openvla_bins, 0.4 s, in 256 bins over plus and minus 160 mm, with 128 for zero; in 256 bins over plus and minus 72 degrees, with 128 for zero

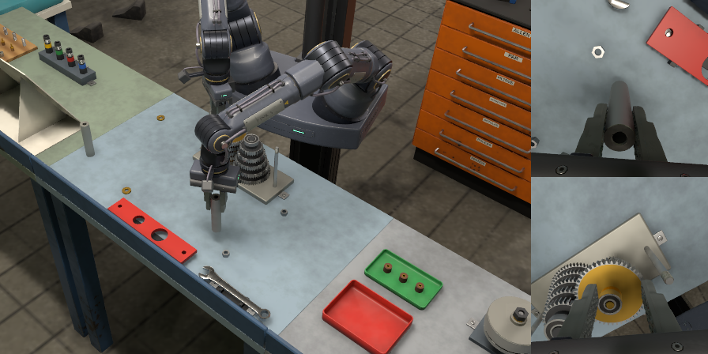R -130 -167 1758, -3 73 68, -38 -64 67, 42. L -121 69 1575, -3 74 68, -98 -17 14, 24. Base. Camera 1246, 3 -73 -68

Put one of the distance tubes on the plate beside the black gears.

56 118 125 128 119 120 99 167 71 140 128 135 135 3 128 128 128
